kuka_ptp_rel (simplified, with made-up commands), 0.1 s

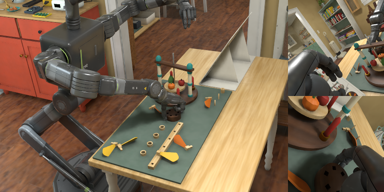R joints 106 28 -119 98 84 -24 15, 515 -2 28, 4 7 -100, 50 86 8, 69, tips 15 2 124, 24 86 126, 6 86 125, -10 40 66, -22 39 59. L joints 105 98 -84 86 150 -75 -63, 399 468 260, 25 -46 -85, -55 66 -51, 21, tips 15 -29 125, 24 -64 125, 6 -65 125, -10 -40 66, -21 -39 60. Torso joints 211. Base. Camera 1084 -1247 955, -42 74 -52, 89 45 -8

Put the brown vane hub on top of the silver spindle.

R: PTP_REL {A1 1.40, A2 -0.04, A3 -0.43, A4 0.32, A5 1.74, A6 -0.07, A7 -0.62}
R: GRIP(51.3)
R: SET_thumb({thumb_x 0.0, thumb_y 4.9, thumb_z 0.2})
R: SET_index({index_x -1.0, index_y -3.6, index_z 0.0})
R: SET_middle({middle_x 0.0, middle_y -2.6, middle_z 0.1})
L: PTP_REL {A1 -0.08, A2 0.01, A3 -0.14, A4 0.00, A5 0.06, A6 0.08, A7 -0.15}
L: GRIP(20.8)
SET_torso({t1 0.8})
